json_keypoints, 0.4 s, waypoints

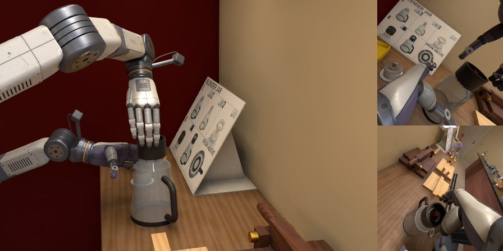R 604 -213 221, 0 0 -100, -51 -86 0, 88, tips 15 -5 124, 21 97 126, 4 100 125, -12 100 122, -28 100 105. L 598 -159 118, 14 -93 -34, -99 -15 0, 96, tips 15 31 111, 21 -124 112, 4 -124 113, -13 -123 111, -29 -119 90. Base. Camera 12 -1028 541, 63 72 -29, 75 -66 -2
{"right": {"points": [603.4, -213.7, 341.0, 631.6, -166.9, 221.3, 576.2, -260.0, 220.8], "thumb": [15.2, -5.0, 124.4], "index": [21.0, 97.0, 125.6], "middle": [4.0, 99.7, 125.3], "ring": [-12.4, 99.8, 121.6], "little": [-28.2, 100.1, 104.6]}, "left": {"points": [581.6, -47.3, 158.7, 540.9, -167.4, 117.6, 655.7, -150.3, 117.6], "thumb": [15.4, 31.3, 111.3], "index": [20.9, -124.5, 112.0], "middle": [3.9, -124.4, 113.2], "ring": [-12.5, -123.4, 110.9], "little": [-28.8, -119.0, 90.1]}, "base": [0.0, 0.0, 0.000]}

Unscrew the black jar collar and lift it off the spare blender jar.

{"right": {"points": [603.1, -213.7, 315.5, 627.2, -173.8, 195.8, 580.2, -252.8, 195.3], "thumb": [15.3, 4.9, 124.3], "index": [20.9, 90.6, 125.5], "middle": [4.1, 91.4, 125.2], "ring": [-12.4, 91.4, 121.6], "little": [-28.1, 97.1, 105.7]}, "left": {"points": [587.9, -97.4, 137.9, 547.6, -217.6, 96.8, 662.2, -200.1, 96.8], "thumb": [15.5, 25.8, 114.7], "index": [20.9, -116.9, 117.3], "middle": [3.9, -116.3, 118.9], "ring": [-12.5, -114.2, 117.6], "little": [-28.4, -114.8, 94.4]}, "base": [0.0, 0.1, 0.000]}
